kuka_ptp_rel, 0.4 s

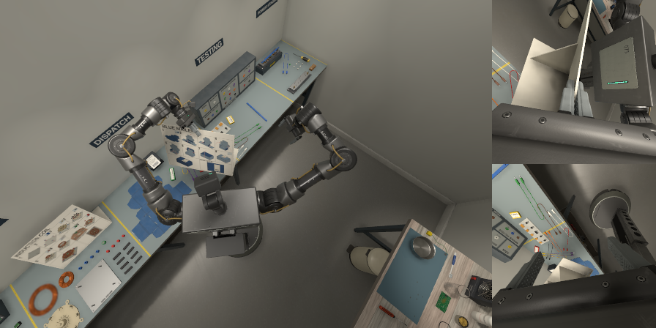R joints 158 53 -133 103 -83 50 -161, 433 -392 564, 7 31 -95, -90 -39 -19, 110. L joints 134 24 -121 83 -28 87 100, 467 93 610, -54 -51 -67, -84 25 49, 3. Torso joints 918. Base. Camera -82 -120 1512, 35 -2 -94, -11 -99 -2

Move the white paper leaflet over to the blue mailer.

R: PTP_REL {A1 -0.19, A2 -0.10, A3 -0.09, A4 -0.26, A5 0.06, A6 0.00, A7 -0.19}
L: PTP_REL {A1 -0.10, A2 -0.19, A3 -0.12, A4 -0.31, A5 0.06, A6 0.14, A7 -0.07}
L: GRIP(3.9)
SET_base({forward -0.3, left 0.1, turn_left 12.84})
